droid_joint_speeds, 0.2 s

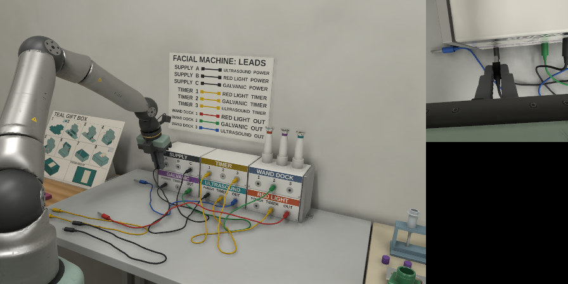R joints -50 45 -49 94 46 41 -22, 644 161 111, 34 2 -94, 10 -100 1, 11. Torso joints 526. Base. Camera -280 -630 509, 82 51 -25, 53 -84 4

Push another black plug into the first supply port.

[0.06, 0.02, 0.04, -0.06, 0.04, -0.01, -0.02, 1.00, 0.000, 0.000, 0.000, 0.00]
